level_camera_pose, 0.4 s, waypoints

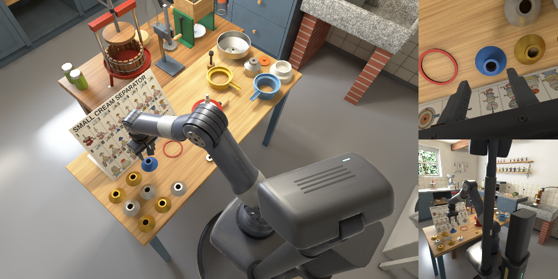R -247 1024 548, 0 100 0, -66 0 -75, 54. Base. Camera 1155, 1 86 51, 100 -1 0
R438756387500600500434500425054 B500500500

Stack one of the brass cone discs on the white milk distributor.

R421771370499600500434500425054
